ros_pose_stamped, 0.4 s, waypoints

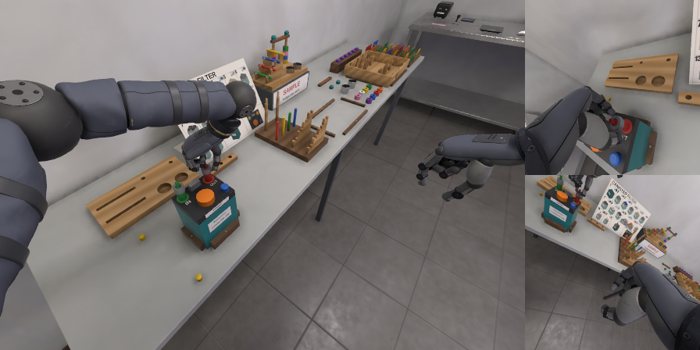R 384 -370 292, 0 0 -100, 85 52 1, 17, tips 15 24 124, 15 70 125, 7 43 74, -10 40 66, -22 39 60. L 584 100 201, 0 0 -100, -2 -100 0, 20, tips 15 -23 125, 15 -71 125, 7 -44 74, -10 -40 66, -21 -39 60. Base. Head -6 46. Camera 130 -8 623, 69 -7 -72, -10 -99 0
right_pose: {position: {x: 0.3845, y: -0.3698, z: 0.2919}, orientation: {x: 0.489, y: 0.872, z: 0.003, w: 0.001}}
right_gripper: {position: 0.0173}
right_thumb: {thumb_x: 0.0152, thumb_y: 0.0242, thumb_z: 0.1243}
right_index: {index_x: 0.0151, index_y: 0.0697, index_z: 0.1251}
right_middle: {middle_x: 0.0066, middle_y: 0.0434, middle_z: 0.0745}
right_ring: {ring_x: -0.0101, ring_y: 0.0399, ring_z: 0.0658}
right_little: {little_x: -0.0217, little_y: 0.0388, little_z: 0.0596}
left_pose: {position: {x: 0.5839, y: 0.1002, z: 0.2011}, orientation: {x: 1.000, y: -0.008, z: 0.001, w: 0.002}}
left_gripper: {position: 0.0196}
left_thumb: {thumb_x: 0.0149, thumb_y: -0.0227, thumb_z: 0.1247}
left_index: {index_x: 0.0151, index_y: -0.0708, index_z: 0.1253}
left_middle: {middle_x: 0.0067, middle_y: -0.0438, middle_z: 0.0737}
left_ring: {ring_x: -0.0098, ring_y: -0.0403, ring_z: 0.0659}
left_little: {little_x: -0.0212, little_y: -0.0389, little_z: 0.0597}
base: {forward: 0.0000, left: 0.0000, turn_left: 0.000}
head: {pan: -0.100, tilt: 0.799}

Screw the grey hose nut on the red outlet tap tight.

right_pose: {position: {x: 0.3847, y: -0.3700, z: 0.2919}, orientation: {x: 0.489, y: 0.872, z: 0.003, w: 0.001}}
right_gripper: {position: 0.0176}
right_thumb: {thumb_x: 0.0155, thumb_y: 0.0250, thumb_z: 0.1243}
right_index: {index_x: 0.0150, index_y: 0.0697, index_z: 0.1250}
right_middle: {middle_x: 0.0065, middle_y: 0.0434, middle_z: 0.0737}
right_little: {little_x: -0.0215, little_y: 0.0387, little_z: 0.0596}
left_pose: {position: {x: 0.5843, y: 0.1002, z: 0.2011}, orientation: {x: 1.000, y: -0.009, z: 0.001, w: 0.002}}
left_gripper: {position: 0.0094}
left_thumb: {thumb_x: 0.0150, thumb_y: -0.0268, thumb_z: 0.1239}
left_index: {index_x: 0.0152, index_y: -0.0619, index_z: 0.1254}
left_middle: {middle_x: 0.0066, middle_y: -0.0439, middle_z: 0.0739}
left_ring: {ring_x: -0.0099, ring_y: -0.0404, ring_z: 0.0657}
left_little: {little_x: -0.0210, little_y: -0.0389, little_z: 0.0598}
head: {pan: -0.103, tilt: 0.798}
